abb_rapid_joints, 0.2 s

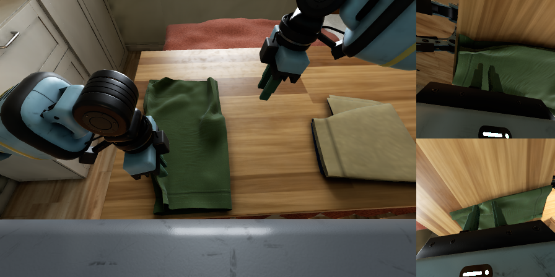R joints 116 36 -77 99 93 -93 -24, 524 -137 164, 2 16 -99, -100 4 -1, 28. L joints 93 38 -69 131 81 -98 8, 356 109 75, -6 -15 -99, 98 17 -9, 14. Torso joints 382. Base. Head 0 58. Camera 192 0 470, 53 0 -85, 0 -100 0
T_ROB_R: MoveAbsJ [116.2,35.9,-76.7,98.9,93.0,-93.3,-24.5], vmax, fine, tool0;
T_ROB_R: g_MoveTo 27.9;
T_ROB_L: MoveAbsJ [93.4,38.1,-69.3,130.7,81.4,-97.5,8.2], vmax, fine, tool0;
T_ROB_L: g_MoveTo 13.6;
Set_torso [381.8];
Set_base [0.0,0.0,0.0];
Set_head [-0.1,57.9];

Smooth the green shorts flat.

T_ROB_L: MoveAbsJ [92.2,31.7,-71.6,132.6,80.4,-98.0,14.4], vmax, fine, tool0;
Set_head [-0.1,57.8];
